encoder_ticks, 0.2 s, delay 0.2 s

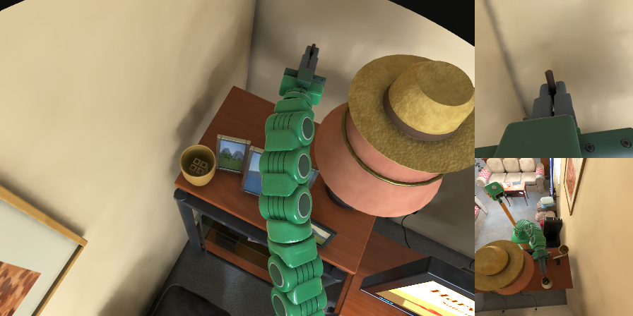R joints 31 12 8 4 -63 15 36, 482 -721 445, 17 -99 2, -99 -17 2, 8. Camera 401 -91 1193, 14 -37 -92, -89 -45 4
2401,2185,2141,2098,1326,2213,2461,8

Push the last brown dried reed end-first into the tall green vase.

2401,2188,2145,2096,1335,2213,2454,6
